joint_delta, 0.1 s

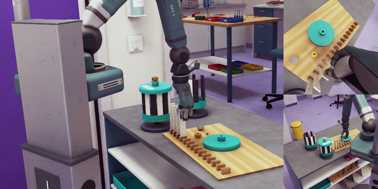R joints 29 37 131 12 91, 391 -147 123, 30 52 -80, -40 -69 -60, 6, tips 15 38 124, 21 57 98, 4 60 103. Torso joints 767. Base. Camera -900 -1119 628, 71 65 -25, 66 -75 -6

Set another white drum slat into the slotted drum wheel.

R497515494491498501t500500500i500501500m500500500 B500500500
